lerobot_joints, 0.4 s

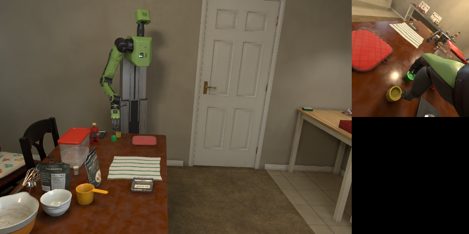R joints -21 18 97 -42 29, 357 -291 89, 0 0 -100, 96 -30 0, 65, tips 15 7 125, 21 86 125, 3 87 126, -12 87 122. Torso joints 909. Base. Camera 2306 -873 773, -84 47 -28, 47 88 6
{"j1.pos": -20.5, "j2.pos": 18.1, "j3.pos": 96.7, "j4.pos": -41.6, "j5.pos": 28.9, "grip.pos": 67, "thumb_x.pos": 15.3, "thumb_y.pos": 6.7, "thumb_z.pos": 124.7, "index_x.pos": 20.7, "index_y.pos": 85.9, "index_z.pos": 125.4, "middle_x.pos": 3.5, "middle_y.pos": 87.1, "middle_z.pos": 125.8, "ring_x.pos": -12.2, "ring_y.pos": 86.9, "ring_z.pos": 121.9, "t1.pos": 908.8, "forward.pos": 0.0, "left.pos": 0.0, "turn_left.pos": 0.0}

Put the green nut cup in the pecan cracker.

{"j1.pos": -11.7, "j2.pos": 19.5, "j3.pos": 86.9, "j4.pos": -42.0, "j5.pos": 33.0, "grip.pos": 68, "thumb_x.pos": 15.4, "thumb_y.pos": 6.8, "thumb_z.pos": 124.8, "index_x.pos": 20.7, "index_y.pos": 86.1, "index_z.pos": 125.4, "middle_x.pos": 3.5, "middle_y.pos": 87.3, "middle_z.pos": 125.9, "ring_x.pos": -12.2, "ring_y.pos": 87.7, "ring_z.pos": 121.8, "t1.pos": 908.8, "forward.pos": -0.1, "left.pos": 0.0, "turn_left.pos": 0.0}
